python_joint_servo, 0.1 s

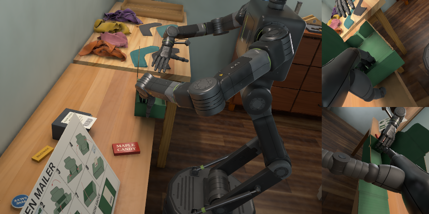R joints 29 56 -46 96 110 -58 -74, 389 -203 886, 3 28 -96, 10 96 28, 96, tips 122 1 40, 27 144 97, 4 153 102, -18 145 98, -38 123 84. L joints 61 43 -88 88 106 -45 -62, 422 114 843, 0 -7 -100, -1 100 -7, 54, tips 15 -12 124, 21 -81 125, 4 -82 126, -13 -82 121, -27 -84 109. Torso joints 374. Base. Camera 359 1249 1580, 1 -85 -53, -99 -9 13
right.servo_j([0.510, 0.983, -0.795, 1.678, 1.925, -1.008, -1.286])
right.gripper.move(0.096)
right.move_thumb(0.122, 0.001, 0.040)
right.move_index(0.027, 0.144, 0.097)
right.move_middle(0.004, 0.153, 0.102)
right.move_ring(-0.018, 0.145, 0.098)
right.move_little(-0.038, 0.123, 0.084)
left.servo_j([1.065, 0.752, -1.537, 1.542, 1.849, -0.790, -1.077])
left.gripper.move(0.054)
left.move_thumb(0.015, -0.012, 0.124)
left.move_index(0.021, -0.081, 0.125)
left.move_middle(0.004, -0.082, 0.126)
left.move_ring(-0.013, -0.082, 0.121)
left.move_little(-0.027, -0.084, 0.109)
torso.move(0.374)
base.move(0.000, 0.000, 0.000)

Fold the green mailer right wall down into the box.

right.move_thumb(0.122, 0.000, 0.039)
right.move_index(0.027, 0.143, 0.097)
right.move_ring(-0.018, 0.144, 0.098)
left.servo_j([1.112, 0.805, -1.549, 1.648, 1.781, -0.759, -0.908])
left.move_middle(0.004, -0.082, 0.125)
